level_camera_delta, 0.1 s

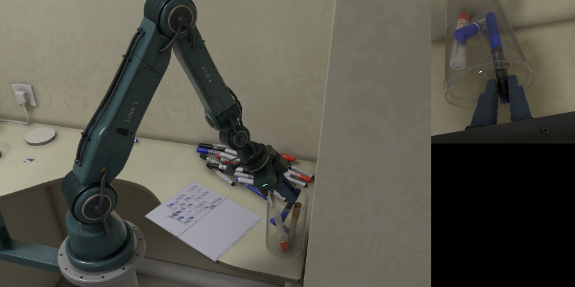R 155 718 844, 61 79 4, 9 -12 99, 15. Camera 880, -2 56 83, 100 3 0

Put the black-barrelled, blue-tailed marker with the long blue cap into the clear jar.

R500512500500500501515
